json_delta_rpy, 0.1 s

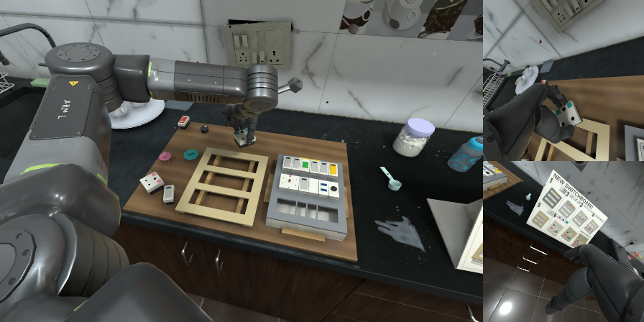R 307 -464 225, 0 0 -100, 97 24 0, 96, tips 15 -12 123, 21 106 124, 4 106 125, -13 107 122, -28 104 102. L 481 371 124, 1 1 -100, -43 -90 -1, 43, tips 15 -17 124, 24 -75 125, 6 -75 125, -10 -41 57, -21 -41 52. Base. Head 38 44. Camera 67 50 547, 54 44 -71, 61 -79 -2

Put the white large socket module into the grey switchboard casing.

{"right": {"position": {"x": 0.1, "y": -0.4, "z": -0.2}}, "left": {"position": {"x": -3.7, "y": -27.1, "z": 1.0}, "rotation": {"roll": 0.1, "pitch": -0.1, "yaw": -3.9}, "grip": 0.29}}
